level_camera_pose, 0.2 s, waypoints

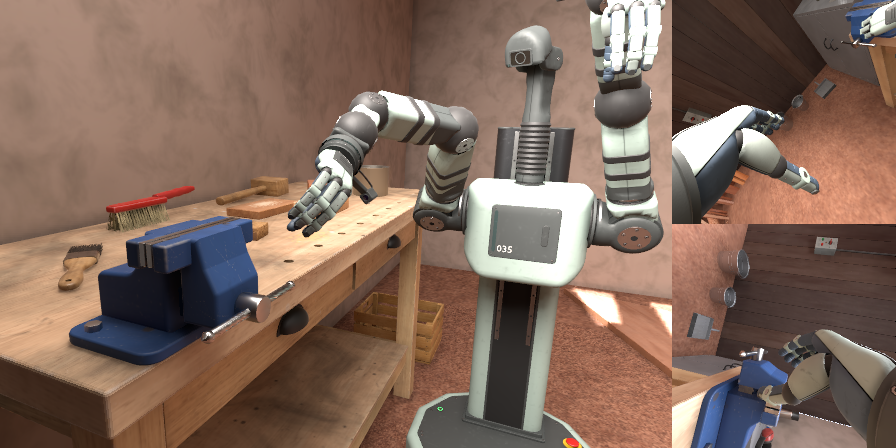R -43 121 540, -64 68 -35, 33 -17 -93, 50, tips 13 8 105, 18 70 106, 3 71 105, -10 72 102. L 347 -76 571, 0 100 0, 41 0 91, 81, tips 13 10 103, 18 -89 104, 3 -89 105, -11 -90 102. Camera 1116, 0 21 98, 100 -2 0
R489530385436568465533483407050t500500500i500500500m500500500r500500500 L587481393500600500541500591081t500500500i500500500m500500500r500500500

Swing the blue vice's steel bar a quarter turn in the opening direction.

R489531384434565463536484408050
